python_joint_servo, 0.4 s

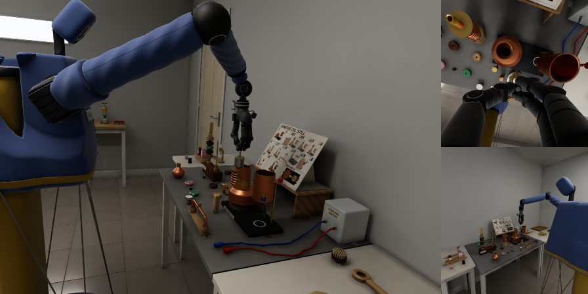R joints 122 26 -120 99 -72 24 -124, 798 -137 349, 2 -2 -100, 23 -97 2, 0, tips 0 -10 176, 15 11 178, -15 5 177. Torso joints 723. Base. Camera 252 -1334 656, 34 91 -23, 94 -34 7
arm.servo_j([2.135, 0.459, -2.099, 1.724, -1.255, 0.425, -2.170])
arm.gripper.move(0.000)
arm.move_thumb(0.000, -0.010, 0.176)
arm.move_index(0.015, 0.011, 0.178)
arm.move_middle(-0.015, 0.005, 0.177)
torso.move(0.723)
base.move(0.000, 0.000, 0.000)

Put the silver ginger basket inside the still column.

arm.servo_j([2.133, 0.329, -2.108, 1.552, -1.273, 0.484, -2.329])
arm.move_thumb(0.000, -0.006, 0.174)
arm.move_index(0.015, 0.006, 0.176)
arm.move_middle(-0.015, 0.004, 0.177)
